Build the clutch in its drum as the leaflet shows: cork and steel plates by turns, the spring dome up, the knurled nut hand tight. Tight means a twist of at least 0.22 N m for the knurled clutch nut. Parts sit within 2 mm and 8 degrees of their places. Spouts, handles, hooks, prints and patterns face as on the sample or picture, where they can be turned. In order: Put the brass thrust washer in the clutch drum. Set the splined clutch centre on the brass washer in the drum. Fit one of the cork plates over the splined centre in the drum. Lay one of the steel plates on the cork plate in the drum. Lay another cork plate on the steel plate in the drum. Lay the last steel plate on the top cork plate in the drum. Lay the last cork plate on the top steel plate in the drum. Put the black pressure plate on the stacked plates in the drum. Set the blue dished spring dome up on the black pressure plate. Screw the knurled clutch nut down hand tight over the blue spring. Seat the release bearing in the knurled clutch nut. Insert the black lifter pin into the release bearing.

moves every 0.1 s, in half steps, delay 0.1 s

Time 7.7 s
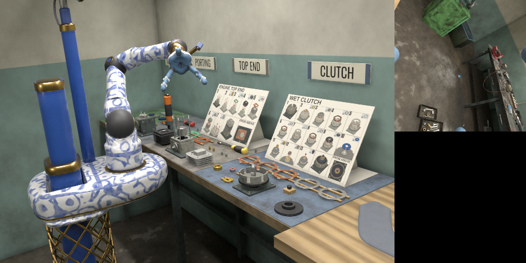C516 R483535571508529405411458480142t500418647i571541647m429541647e407533666

hold
R500498500t500506500i495497500m505497500
Rt500512500i490494500m510494500
R500498500t500511500i490494500m510494500
Rt500509499i491495499m509495499
Rt500506500i491495500m509495500
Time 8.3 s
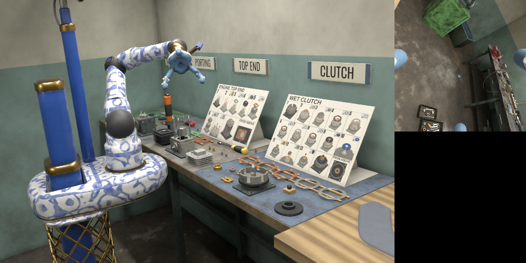C516 R483535571508529405411458480122t500431647i559534647m441534647e407532666

Rt500505500i490495500m510495500
Rt500506500i490494500m510494500
Rt500507500i490494500m510494500
Rt500508500i490494500m510494500
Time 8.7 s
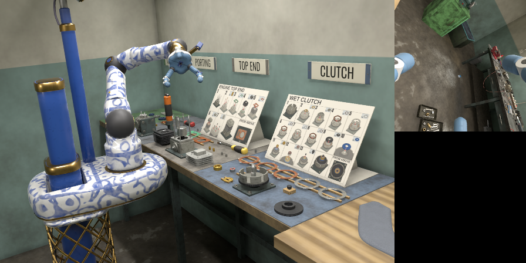C516 R483535571508529405411458480102t500437647i549529647m451529647e407532666

Rt500508500i490494500m510494500
Rt500508500i490494500m510494500
Rt500508500i490494500m510494500
Rt500509500i489494500m511494500
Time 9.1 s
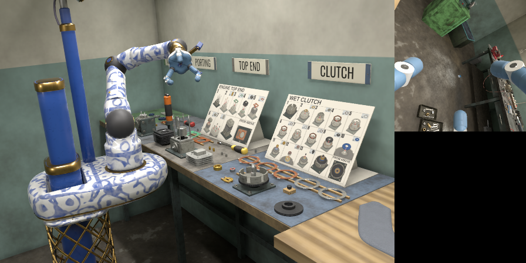C516 R483535571508529405411458480074t500448647i536521647m464521647e407532666

Rt500510500i489494500m511494500
Rt500512500i489494500m511494500
R505500496503494503500t500512500i489494500m511494500
R514500492507484509500t500512500i495497500m505497500
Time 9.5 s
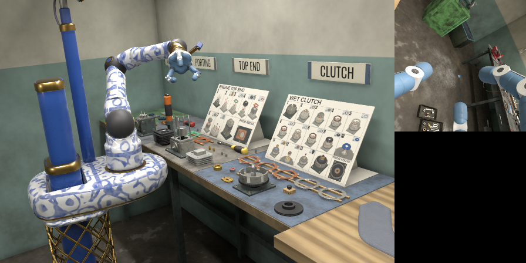C516 R484535571510529405412457478046t500462647i524514647m476514647e406532665

R523502485511474516500t500513500i496497500m504497500e478464467
R534506480512464522500t500512500e475452453
R548512478514452527500t500506498i490494496m510494496e469438434
R561520479513442532500t500502500i499500500m501500500e470428415
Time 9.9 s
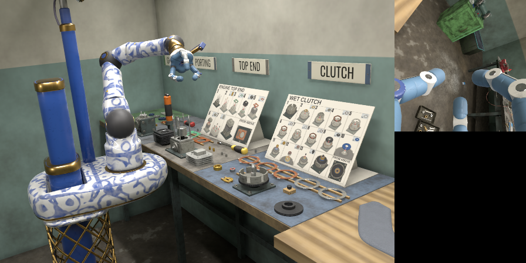C516 R490536568525538411425449457032t500475647i520511647m480511647e401521655

R573530480512434534500t500502500e477424396
R581546486509426539500e490424380
R578564497509424541500e504430370
R568584514513428546500e522436363
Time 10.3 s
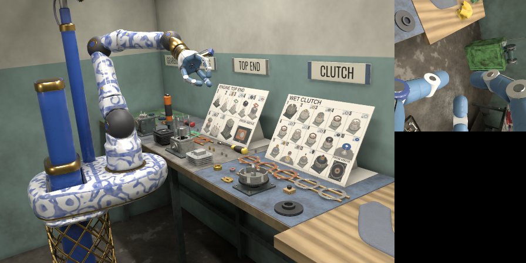C516 R506544565551556434471439426029t500477646i519511647m481511647e399505630

R555604533515430556500
R540618547517428562500
R529624558517428562500
R519626567515428560500
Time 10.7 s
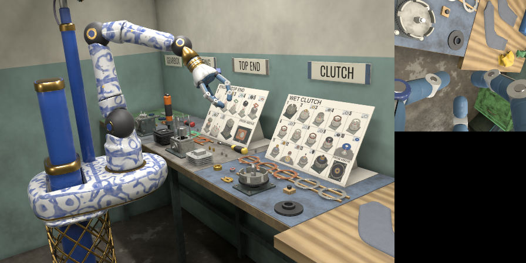C516 R517571576544586474545454424029t500478646i519511647m481511647e413496604

R511620570511430555500
R500610568509432549500
R492596562507440542500e595514482
R488580553508448535500e582516502
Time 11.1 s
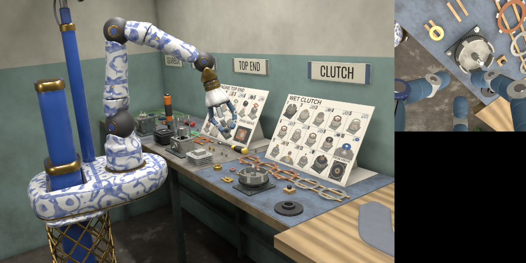C516 R518594589519598493585480451029t500478646i519512647m481511647e435497595

R486566545506458528500e567516510
R490546532503470520500e548514509
R493526519503482512500e529510507
R496512507502490506500
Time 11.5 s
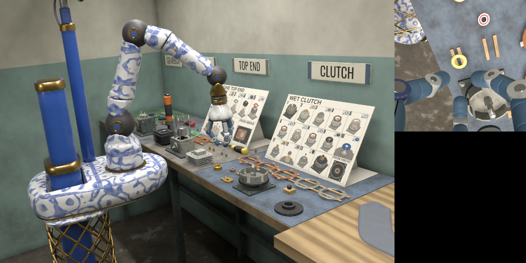C516 R515606598501600499597499477029t500478646i519512647m481511647e446500597

R498502501
hold
hold
R502504493
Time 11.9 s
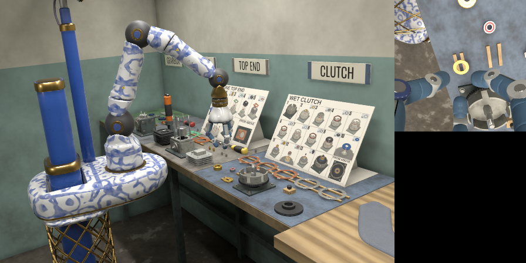C516 R514607598500600500598500479029t500478646i519512647m481511647e446500597

R506512484
R510534470
R514556461
R512574468
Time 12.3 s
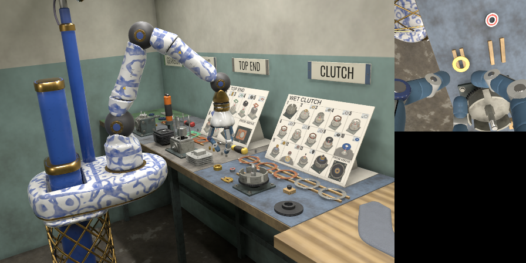C516 R516614592500600500598500479029t500478646i519512647m481511647e452503595

R505584482
R502578493
R499564498
R500542500
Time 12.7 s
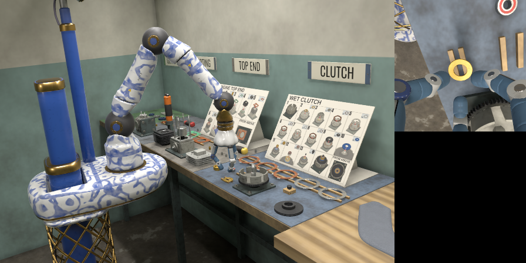C516 R517632590500600500598500479029t500478646i519512647m481511647e463508594

R500520500
hold
R500500500
hold
hold
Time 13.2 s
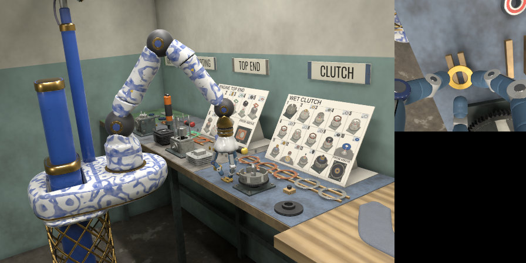C516 R518634590500600500598500479029t500478646i519512647m481511647e465509594

R500504500
R500510500
R499516498
R499518498
R500514500
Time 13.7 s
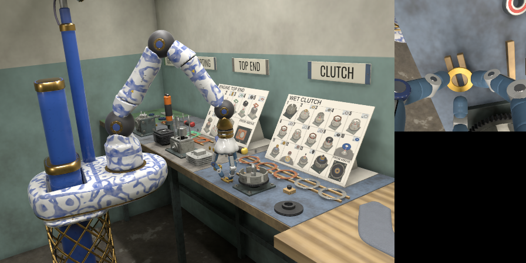C516 R517636590500600500598500479029t500478646i519512647m481511647e467511593

R500510500
hold
hold
Rt500501500i497498499m502498499
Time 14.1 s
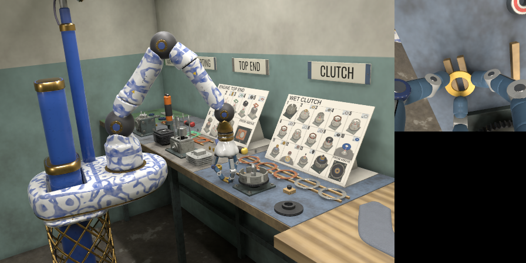C516 R518638590500600500598500479029t500478646i519511647m481511647e468511593

Rt500506498i492495497m508495497
hold
R498502501i493496497
Rt500504499i493496497m507496497
Rt500504498i492496496m508495496
Rt500505498i491495496m509495496
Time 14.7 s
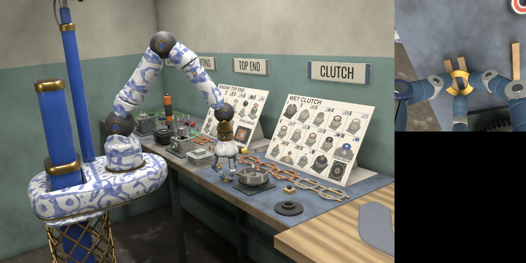C516 R517638590500600500598500479022t500481645i517509646m483510646e467511593

Rt500506497i490495495m510494495
R500498500t500507497i488494494m512494494
R500492500t500508497i487493494m513493494
R503474497t500506497i489495495m511494495
R510452493t500505498i491496496m508495496
R524434481
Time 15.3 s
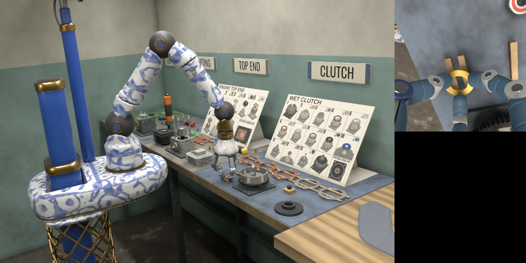C516 R518634589500600500598500479022t500481645i517509646m483509646e464509593

R540422470
R555422458t500506497i490495495m510495495
R565432451t500507497i489494494m511494494
R565454451t500508496i487494493m513493493
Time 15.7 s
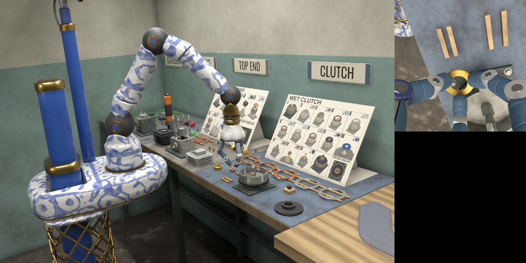C516 R527618582500600500598500479022t500481645i517509646m483509646e463508591

R559476452
R546498464
R531510477
R514510490t500507497i489495495m510494495
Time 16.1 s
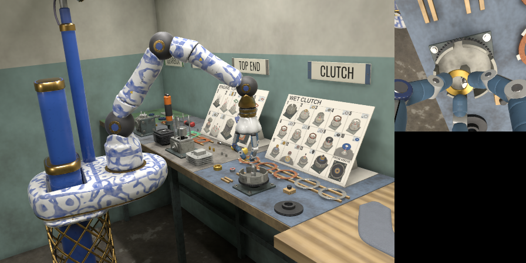C516 R539614574500600500598500479022t500481645i517509646m483509646e469513587

R505506496t500505498i491496496m508496496
R501504498
hold
hold
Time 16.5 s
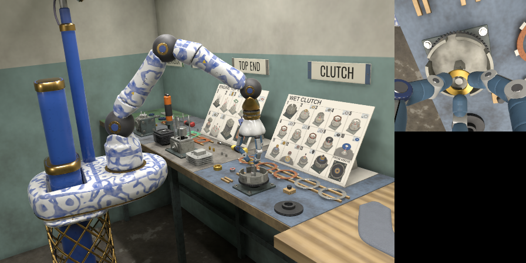C516 R540615573500600500598500479022t500481645i517509646m483509646e470514587

hold
hold
R502502499
R501504498
hold
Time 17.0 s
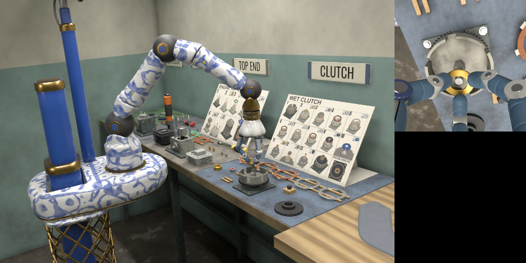C516 R540616572500600500598500479022t500481645i517509646m483509646e471514587

R500504500
R500508500
R500512500
R500512500
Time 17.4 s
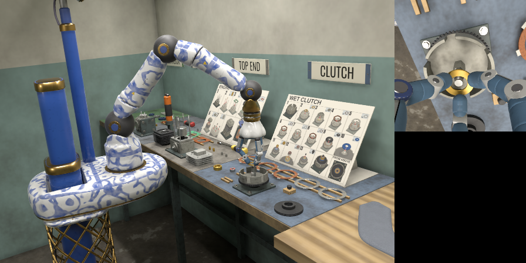C516 R540617572500600500598500479022t500481645i517509646m483509646e471515587

R498510501
R498510501
R500512500
R500512500
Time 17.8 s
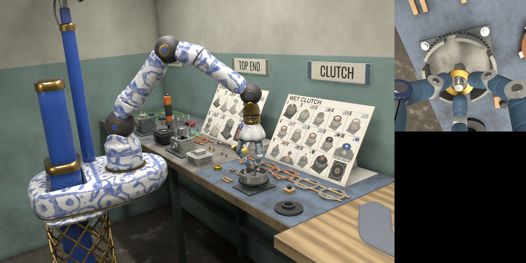C516 R540620572500600500598500479022t500481645i517509646m483509646e472515587

R500510500
R500510500
R500512500
R500512500
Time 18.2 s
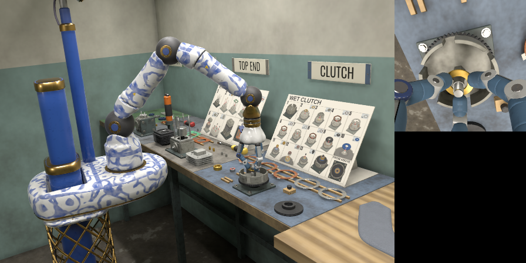C516 R540623572500600500598500479022t500481645i517509646m483509646e473516587

R500510500
R500510500
R500510500
R498510501
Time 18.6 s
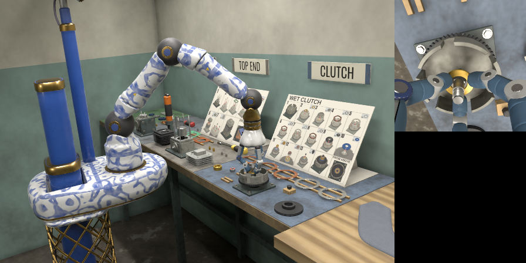C516 R540625572500600500598500479022t500481645i517509646m483509646e474517586

R498510501
R500512500
R500512500
R500510500
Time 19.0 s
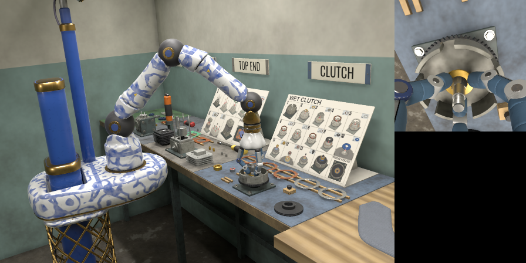C516 R540628572500600500598500479022t500481645i517509646m483509646e475518586

R500510500
R500512500
R500512500
hold
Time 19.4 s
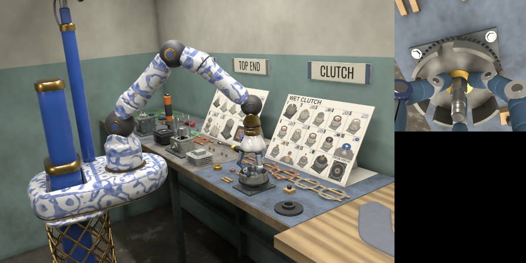C516 R540630572500600500598500479022t500481645i517509646m483509646e476519586

R500500500t500506498m509495496
Ri490495495m510495495
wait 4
Rt500506497
Rt500504498i493497497m507496497
Rt500500499i498500499m502500499
Rt500497501i502503501m498502501
Rt500496501i503503501m497503501
R500494500i504503501m496503501
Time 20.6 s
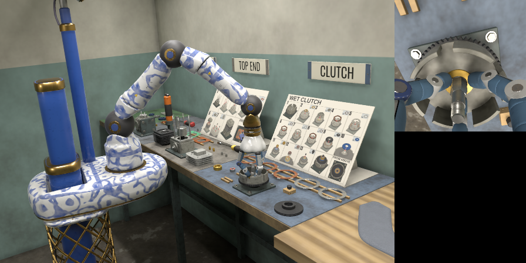C516 R540629572500600500598500479026t500478646i518510646m482511646e476519586

R500486500t500497501i504503501
R500466500i504503501
R500446500t500498500i503502500m498501500
R501432502t500497500m498501500
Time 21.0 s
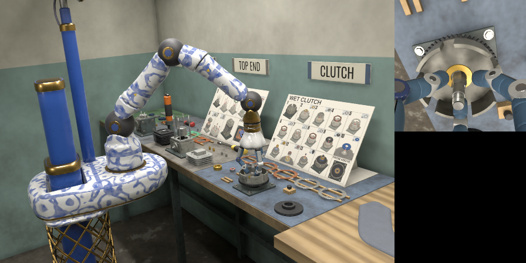C516 R540622572500600500598500479033t500476647i521513647m479512647e473516587

R500430506500496500500t500498500
R499444519501488502500
R496464532501480502500
R495484543500472500500
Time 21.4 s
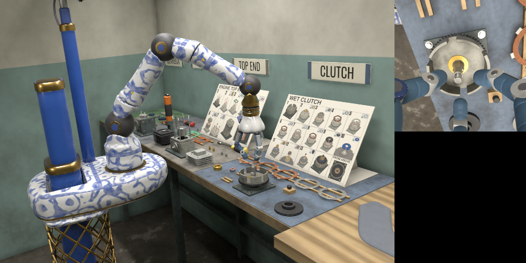C516 R540611576500600500599500488036t500474647i522513647m478513647e468512589

R494494554500466500500
R493500558502464499500
R494500560502464499500
R493498558500462500500
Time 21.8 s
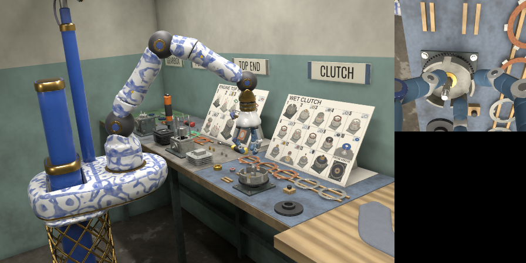C516 R538610588501600500599499514036t500474647i522513647m478513647e466510592

R494500560501462502500
R494500560501462502500
R493500558500462500500
R491500558500464500500
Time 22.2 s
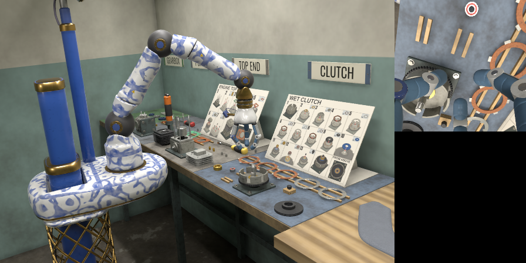C516 R537610601500600500591500542036t500474647i522513647m478513647e465510595

R491500558500464500500
R494500560502462499500
R494498560502462499500
R493498558500462500500
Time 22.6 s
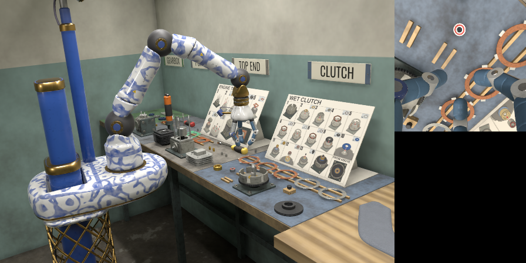C516 R535610616500600500573499568036t500474647i522513647m478513647e465509598

R493500558500464500500
R494500560501464502500
R494500560501462502500
R493500558500462500500
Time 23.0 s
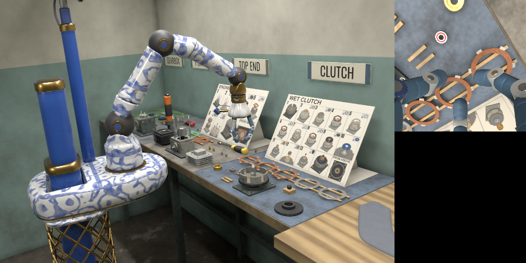C516 R533610628500600500551500586036t500474647i522513647m478513647e466510601

R493502558502464499500
R495504549502468499500
R497508540500474500500
R497508526500484500500
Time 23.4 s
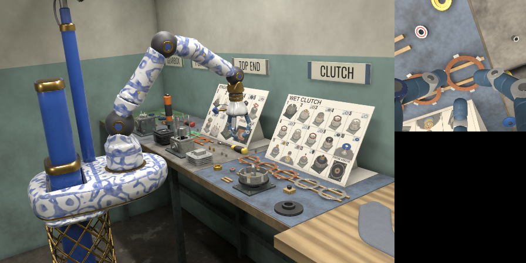C516 R532611638500600500533500594036t500474647i522513647m478513647e468512604

R497506513500492500500
R499502504
hold
R500500500
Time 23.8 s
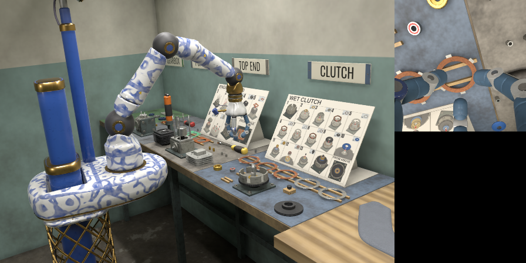C516 R532612640500600500529500596036t500474647i522513647m478513647e468512605

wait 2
B500503501
B501509502
B502517503
B503524504
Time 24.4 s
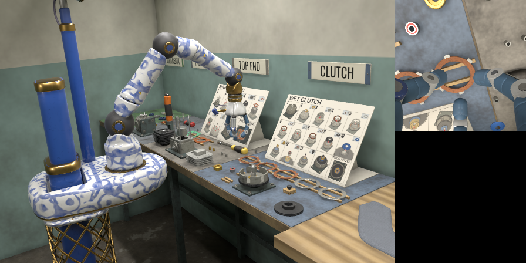C516 R531612642500600500529500596036t500474647i522513647m478513647e467512609

B503530505
B503535506
B504541507
B505547508
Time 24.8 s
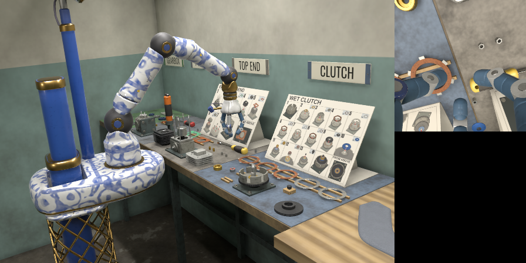C516 R525612660500600500527500596036t500474647i522513647m478513647e462512624

B505551509
B505554510
B505557511
B505559511
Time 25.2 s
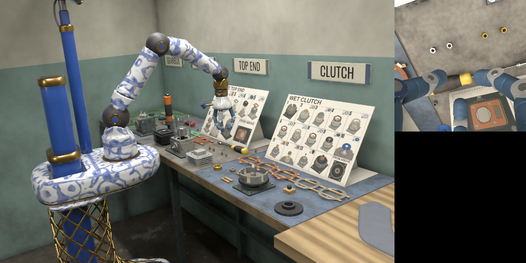C516 R517612682500600500525500597036t500474647i522513647m478513647e454512648

B506560511
B506560510
B506560510
B505558510
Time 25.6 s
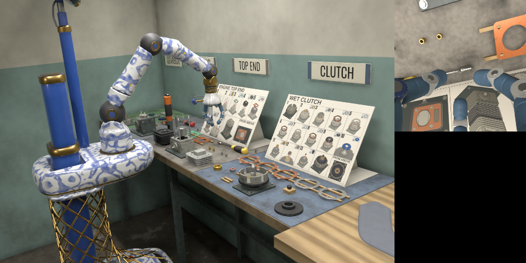C516 R506612711500600500522500598036t500474647i522513647m478513647e444512675

B505556510
B505552510
B505548509
B504543508
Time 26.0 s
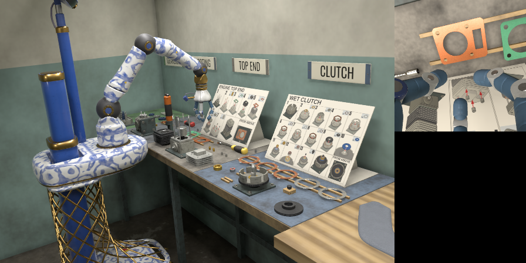C516 R495612737500600500519500598036t500474647i522513647m478513647e435512698

B504538507
B503532506
B503526504
B502520503
